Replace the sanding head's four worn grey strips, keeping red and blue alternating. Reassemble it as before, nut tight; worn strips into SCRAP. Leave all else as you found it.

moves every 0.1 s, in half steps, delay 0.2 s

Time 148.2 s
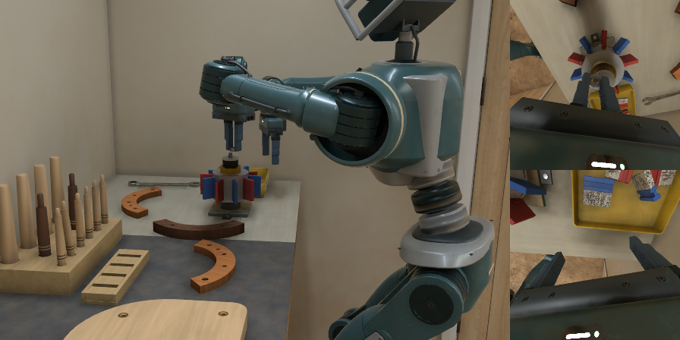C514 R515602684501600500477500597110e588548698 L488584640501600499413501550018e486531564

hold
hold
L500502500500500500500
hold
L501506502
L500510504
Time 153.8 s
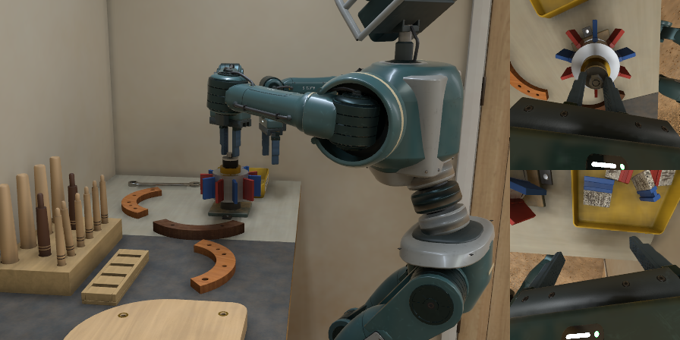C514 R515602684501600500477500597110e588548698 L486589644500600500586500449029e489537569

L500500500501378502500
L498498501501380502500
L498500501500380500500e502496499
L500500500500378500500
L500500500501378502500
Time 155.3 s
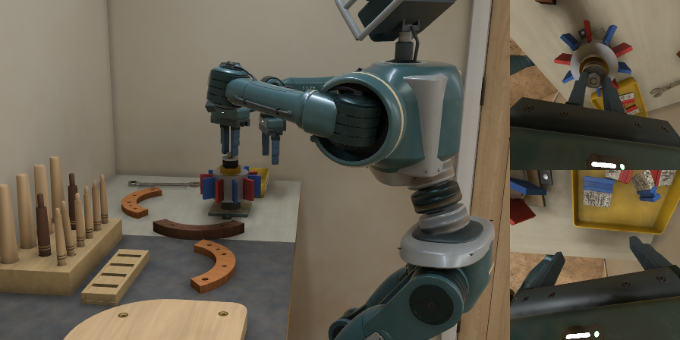C514 R515602684501600500477500597110e588548698 L486588644500600499429500571022e489534569

hold
hold
L498500504500538500500
L498500504502576499500
L498500504502604499500
L498500504502616499500e499502503
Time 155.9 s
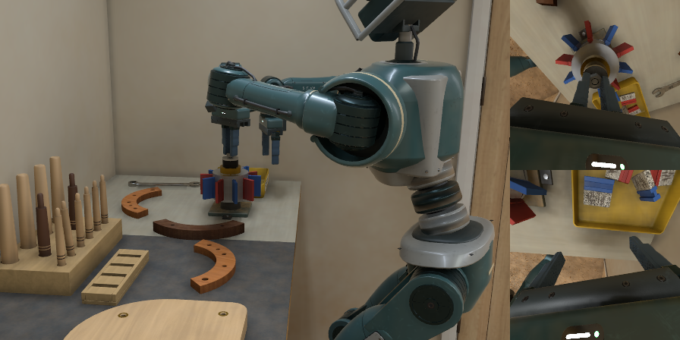C514 R515602684501600500477500597110e588548698 L486588644500600499436501577018e489534569

L498500504502622499500
L498500504502624499500
L498500504500624500500e501504502
L498500504500624500500
L498500504502622499500
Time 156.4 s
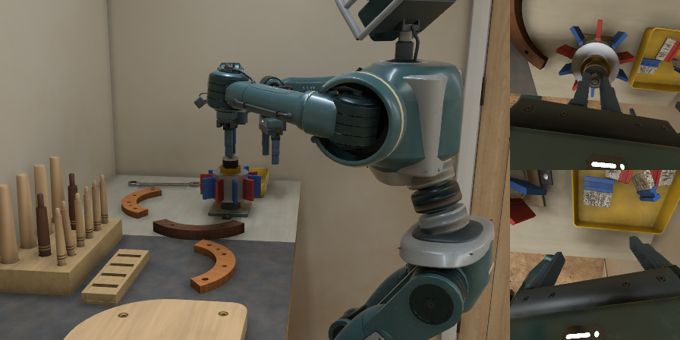C514 R515602684501600500477500597110e588548698 L486589644500600499532500595018e489536569

L498500504502622499500e499500498
L498500504502624499500
L498500504500624500500
L498500504500624500500
L498500504502622499500e500498500
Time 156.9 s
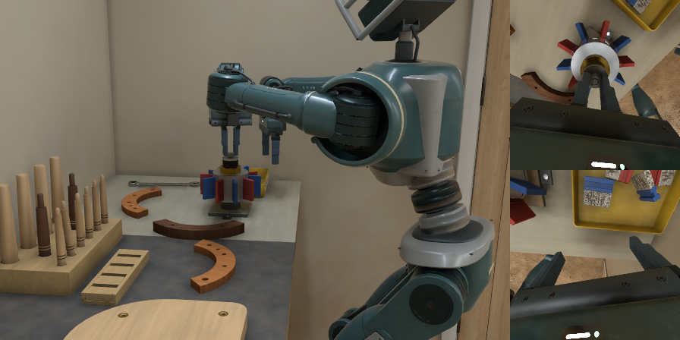C514 R515602684501600500477500597110e588548698 L486589644500600500599500514018e489537569

L497500502502624499500
L497500502502624499500
L497500502500624500500
L498500504500622500500e502502503
L498500504500622500500
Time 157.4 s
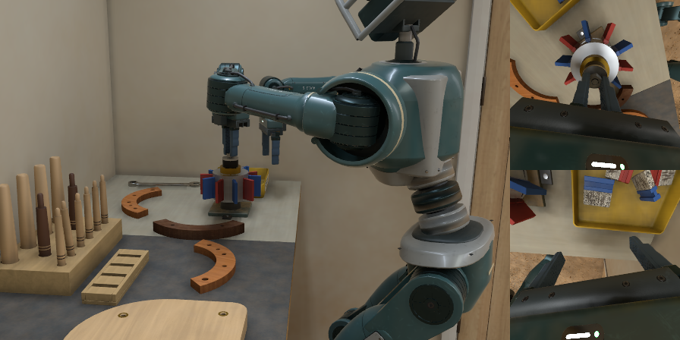C514 R515602684501600500477500597110e588548698 L486589644501600500557499418018e488538569

L498500504500624500500
L497500502500624500500e501498502
L498500504501624497500
L498500504501622497500
L498500504502614499500e500500500
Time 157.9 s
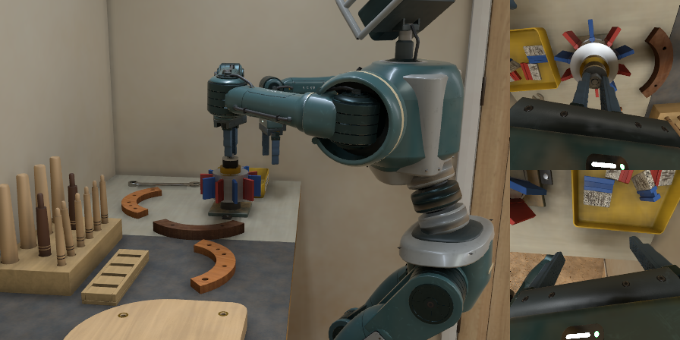C514 R515602684501600500477500597110e588548698 L486589644500600499452499412018e489539569

L498500504503578501500
L498500504503536501511
L498500504503512501500
L497500502500504500500
hold
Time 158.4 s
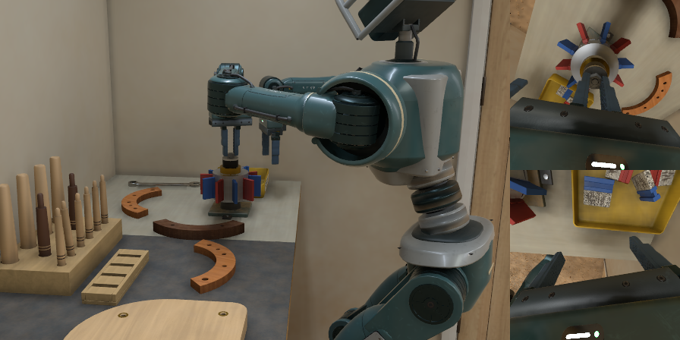C514 R515602684501600500477500597110e588548698 L486589644500600499404500472022e489539570

L500500500500494500500
L502500499501464502500
L500500500501428502500
L500500500500400500500e501494502
L500500500500386500500
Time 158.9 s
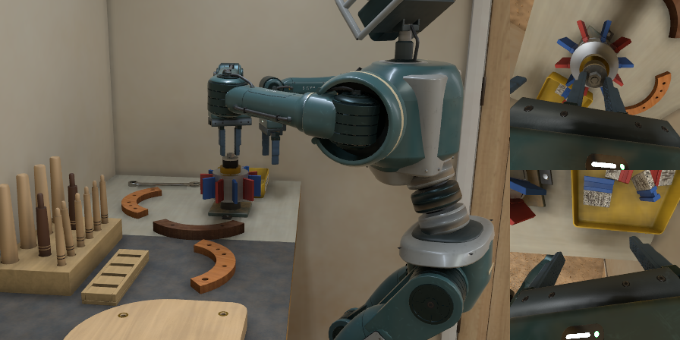C514 R515602684501600500477500597110e588548698 L486589644500600499407500464029e489539570

L500500500501380502500
L500500500501380502500
L500500500500380500500e500498500
L500500500500378500500
L500500500500378500500e500494500
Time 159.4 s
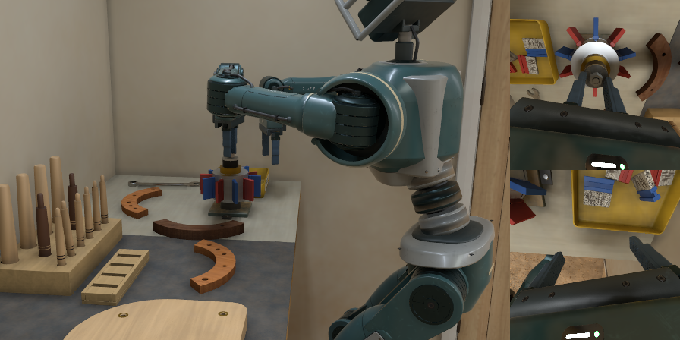C514 R515602684501600500477500597110e588548698 L486589644500600500481500402029e489539569

L500500500500378500500
L500500500501378502500
L500500500500380500500e500494500
L500500500500380500500
L500500500500378500500
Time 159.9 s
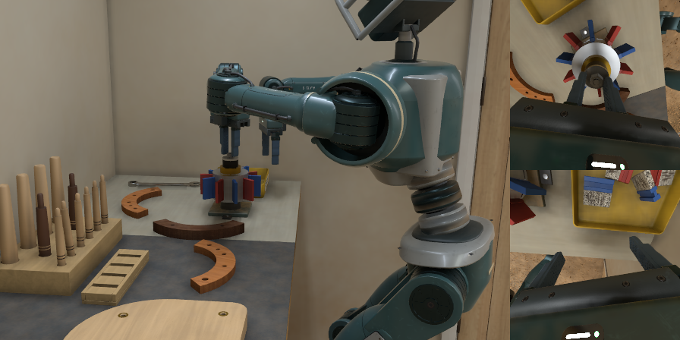C514 R515602684501600500477500597110e588548698 L486589644500600500580500440029e488538569

L500500500500378500500e501494502
L500500500498378501500
L500498500499378503500
L500500500501382502500
L500500500500394500500e501496497
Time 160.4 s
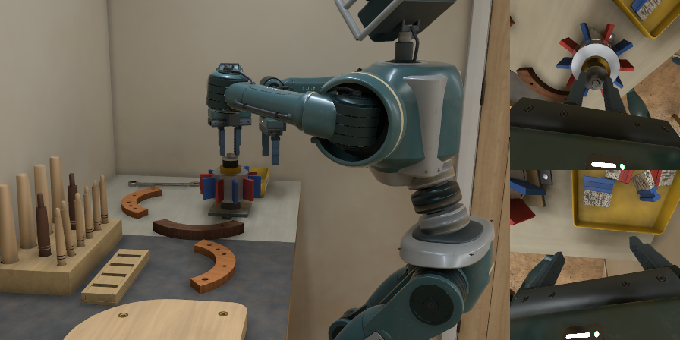C514 R515602684501600500477500597110e588548698 L486589644500600500590500545029e489536569

L500500500500412500471
L500500500500448500500
hold
hold
L501500502500506500500
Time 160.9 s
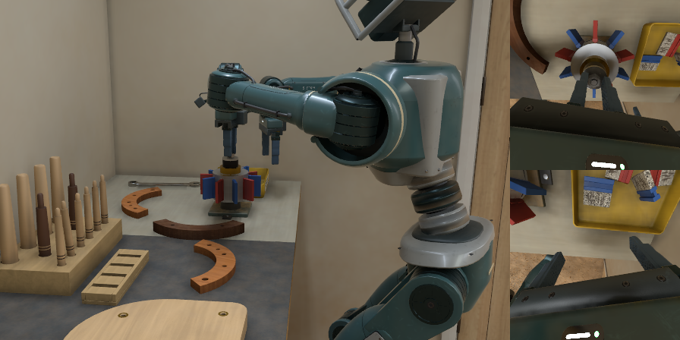C514 R515602684501600500477500597110e588548698 L486589644500600499526501596020e489536569

L501500502500538500500
L501502502500574500500
L501502502502600499500e498500497
L501502502502614499500
L500502500499620498500
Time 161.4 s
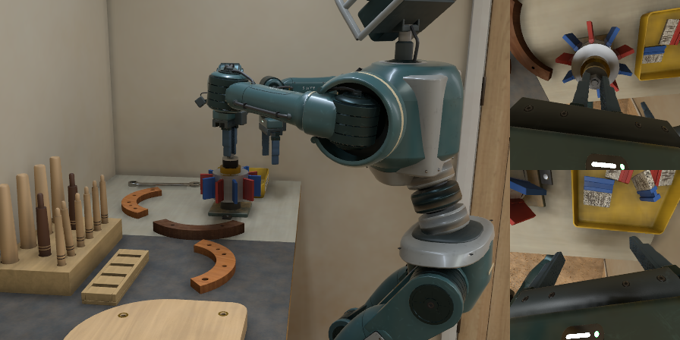C514 R515602684501600500477500597110e588548698 L486589644500600499550501586018e489537569

L500500500499620498500
L500500500499620498500e501500502
L497500499500622500500
L497500499500622500500
L497500499500620500500e499502498
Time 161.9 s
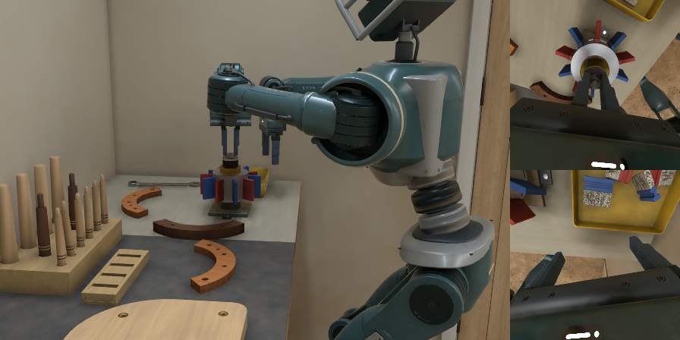C514 R515602684501600500477500597110e588548698 L486589644500600500600500497018e489537569

L496500500499620498500
L496500500499620498500
L494500501500622500500e501498502
L494500501502622499500
L492500502502622499500
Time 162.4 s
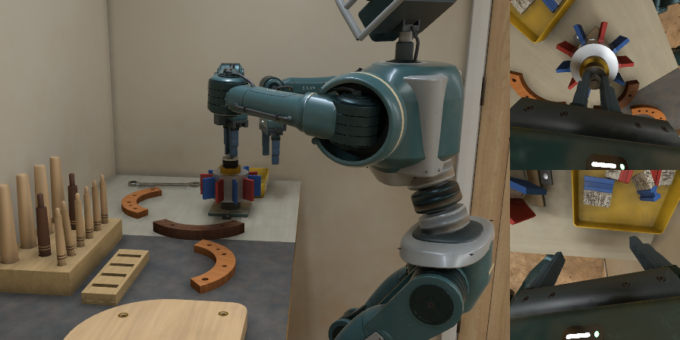C514 R515602684501600500477500597110e588548698 L487589644501600499542499409018e489539570

L492500502503620501500
L493500504503620501500e500496500
L493500504503618501500
L494500506503606501500
L494500506503586501511
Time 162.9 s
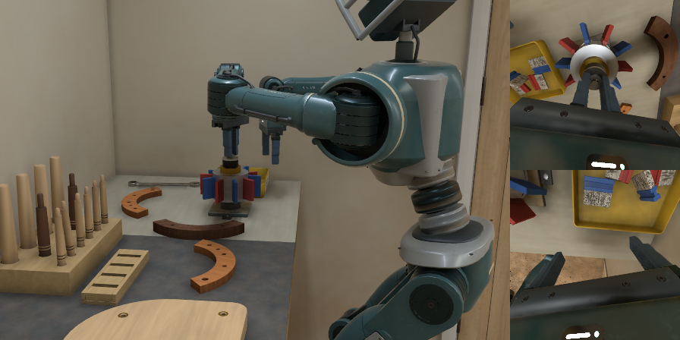C514 R515602684501600500477500597110e588548698 L487589643501600499437500422018e489539569

L495500508503552501500
hold
hold
hold
hold
